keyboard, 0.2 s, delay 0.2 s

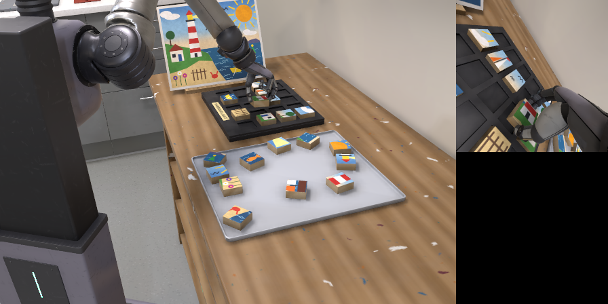R 63 543 1223, -6 99 -12, 96 9 27, 39, tips 13 12 104, 20 64 105, 5 64 105, -8 37 47. Base. Camera 610, -3 51 86, 100 5 0

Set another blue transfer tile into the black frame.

> a1 f9 s1 q1 x15
